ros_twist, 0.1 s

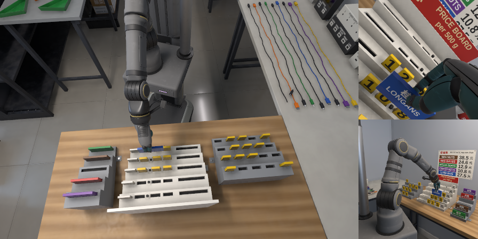R 501 188 967, 9 4 -99, 93 36 10, 0, tips 13 32 104, 13 49 105, 6 37 53. Base. Camera 683 362 1625, -43 -14 -89, -29 96 -1

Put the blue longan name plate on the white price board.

twist: {linear: {x: -0.123, y: 0.182, z: -0.036}, angular: {x: 0.00, y: 0.00, z: 0.00}}
gripper: {position: 0.000}
thumb: {thumb_x: 0.000, thumb_y: 0.000, thumb_z: 0.000}
index: {index_x: 0.000, index_y: 0.000, index_z: 0.000}
middle: {middle_x: 0.000, middle_y: 0.000, middle_z: 0.000}
cmd_vel: {linear: {x: 0.000, y: 0.000}, angular: {z: 0.00}}
